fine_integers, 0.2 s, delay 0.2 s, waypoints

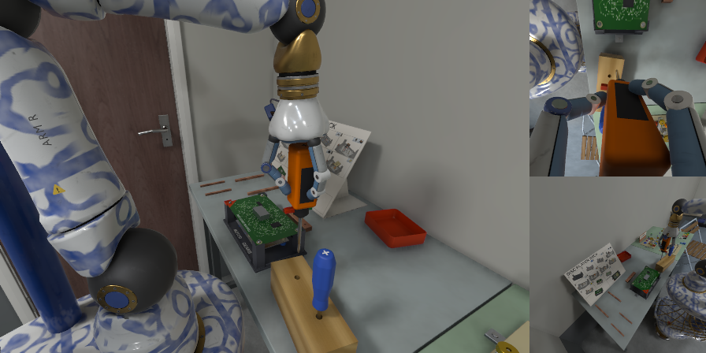R 320 -60 247, 7 -4 -100, 75 -66 8, 37, tips 0 -22 145, 33 5 146, -17 18 145. Base. Camera 38 -328 437, 56 73 -40, 79 -61 0
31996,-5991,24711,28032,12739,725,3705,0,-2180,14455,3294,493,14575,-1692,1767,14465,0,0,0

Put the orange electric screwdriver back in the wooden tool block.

29849,-8123,23311,28580,11374,490,2217,0,310,13045,-934,-1002,12112,1471,-404,12040,-17,-68,-1
